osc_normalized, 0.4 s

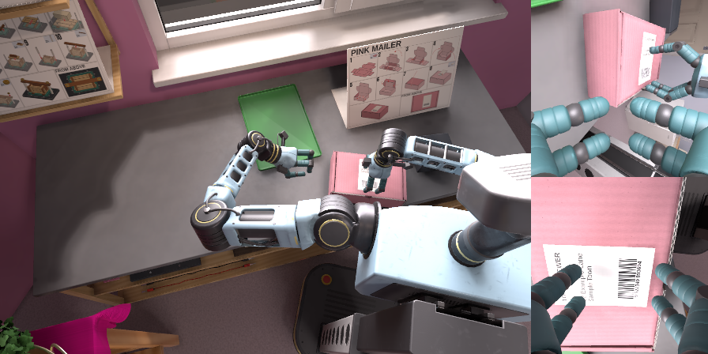R 369 103 881, 0 0 -100, -99 -12 0, 69, tips 18 -43 131, 19 42 131, -19 42 131, -19 -44 131. L 341 305 915, 12 -82 -56, 7 -56 83, 15, tips 19 16 109, 19 -16 109, -19 -16 109, -19 16 109. Base. Camera -185 318 1956, 41 10 -91, 23 -97 -1

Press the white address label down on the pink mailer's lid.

[0.086, 0.012, -0.079, 0.000, -0.012, 0.000, -0.22, 0.000, 0.000, 0.000, 0.000, 0.000, 0.000, 0.000, 0.000, 0.000, 0.000, 0.000, 0.000, 0.000, 0.000, 0.000, 0.000, 0.000, 0.000, 0.73, 0.000, 0.000, 0.000, 0.000, 0.000, 0.000, 0.000, 0.000, 0.000, 0.000, 0.000, 0.000, 0.000, 0.000, 0.000]
